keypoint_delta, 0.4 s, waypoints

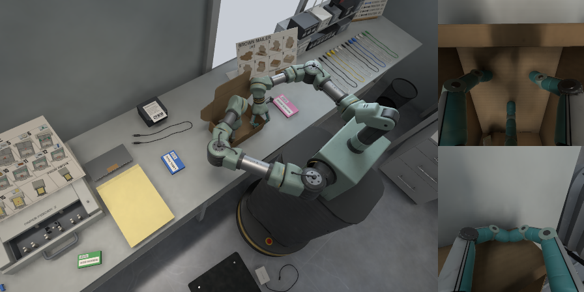R 376 1168 793, 26 91 -33, 8 -37 -93, 9, tips 0 -10 130, 5 0 130, -19 12 130. L 203 1173 733, 1 100 0, -93 1 38, 71, tips 0 43 145, 39 -21 145, -38 -21 145. Base. Camera 1190, 11 87 48, 99 -12 0

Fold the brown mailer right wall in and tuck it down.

R500516501504493486503498501t500514490i476489479m519489488 L500514497486500505510501495t500500501i511495503m494499502 B500500500
